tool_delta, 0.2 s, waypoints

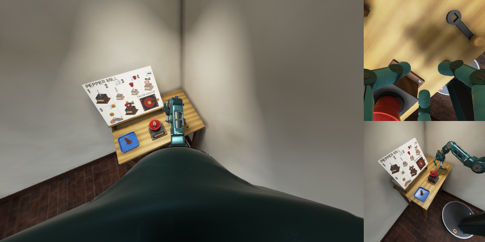R -74 751 465, 0 100 0, 58 0 -82, 46, tips 0 -31 153, 27 15 153, -27 16 152. Base. Camera 874, 0 87 50, 100 0 0

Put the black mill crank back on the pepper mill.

R537505517500500518494t500503499i497498499m503498499 B500500500
